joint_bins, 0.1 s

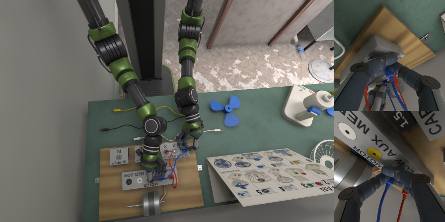R joints -24 27 61 118 44 104, 755 -2 59, 60 18 -78, -67 64 -37, 0, tips 0 -8 143, 12 -4 142, -12 12 146. L joints -12 2 93 138 36 80, 652 131 53, 60 -24 -77, 70 61 36, 0, tips 0 7 143, 12 4 144, -12 -12 146. Torso joints 614. Base. Camera 718 -8 776, -33 10 -94, 13 99 6

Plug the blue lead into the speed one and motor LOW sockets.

128 127 133 131 130 123 0 128 128 128 128 128 128 128 128 128 128 128 132 131 130 125 0 128 128 128 128 128 128 128 128 128 128 128 128 128
